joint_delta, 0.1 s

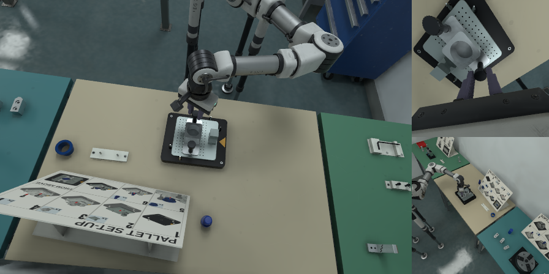R joints -46 93 85 119 85 93 -46, 651 -104 104, 0 0 -100, -46 -89 0, 25. Torso joints 623. Base. Camera 1048 -114 777, -42 7 -90, -8 99 11

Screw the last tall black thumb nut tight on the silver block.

R498495498502503504687475 B500500500
